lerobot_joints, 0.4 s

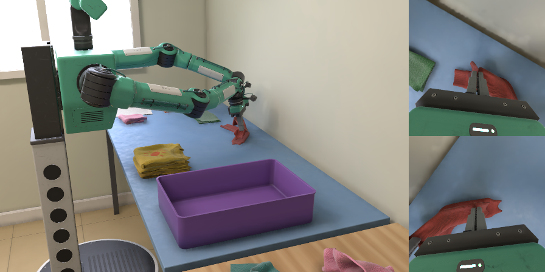R joints 72 -11 -68 38 48 -88 82, 756 65 64, 16 -12 -98, -60 -80 0, 2. L joints 92 15 -122 46 98 -67 50, 818 237 68, 15 19 -97, 32 -94 -14, 3. Torso joints 638. Base. Camera -58 -1732 740, 31 89 -34, 94 -33 -2
{"right_j1.pos": 71.6, "right_j2.pos": -10.5, "right_j3.pos": -68.4, "right_j4.pos": 37.7, "right_j5.pos": 47.7, "right_j6.pos": -88.1, "right_j7.pos": 82.0, "right_grip.pos": 2, "left_j1.pos": 91.6, "left_j2.pos": 14.7, "left_j3.pos": -121.6, "left_j4.pos": 46.1, "left_j5.pos": 98.5, "left_j6.pos": -67.0, "left_j7.pos": 50.4, "left_grip.pos": 3, "t1.pos": 638.2, "forward.pos": 0.0, "left.pos": 0.0, "turn_left.pos": 0.0}

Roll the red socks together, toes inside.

{"right_j1.pos": 71.4, "right_j2.pos": -10.4, "right_j3.pos": -68.4, "right_j4.pos": 37.9, "right_j5.pos": 47.7, "right_j6.pos": -88.0, "right_j7.pos": 82.1, "right_grip.pos": 0, "left_j1.pos": 91.5, "left_j2.pos": 15.0, "left_j3.pos": -121.8, "left_j4.pos": 47.2, "left_j5.pos": 98.0, "left_j6.pos": -66.6, "left_j7.pos": 51.3, "left_grip.pos": 0, "t1.pos": 638.2, "forward.pos": 0.0, "left.pos": -0.1, "turn_left.pos": 0.0}
